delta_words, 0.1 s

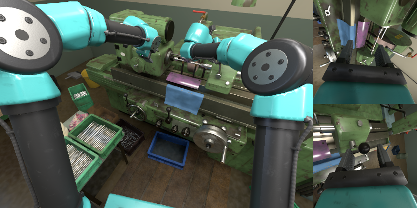R 319 317 662, 78 59 22, 62 -66 -42, 60. L -25 315 677, 29 77 56, 35 -64 69, 59. Camera 864, 0 71 71, 100 0 0

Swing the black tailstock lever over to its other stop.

R left 21 up 23 near 27 tipaway 1 tipleft 3 open 6 L right 0
